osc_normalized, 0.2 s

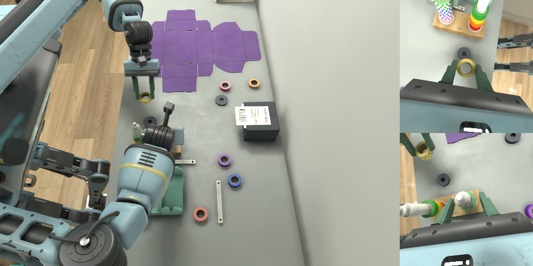R 471 50 88, 0 58 -81, 100 0 0, 58. L 384 206 91, 1 -57 -82, -100 0 -1, 41. Base. Camera 574 -431 882, 0 52 -85, 100 -1 -1

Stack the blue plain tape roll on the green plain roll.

[0.007, -0.078, 0.101, 0.000, 0.000, 0.000, -0.05, 0.148, -0.196, 0.158, 0.001, 0.008, 0.009, 0.35, 0.000, 0.000, 0.000]
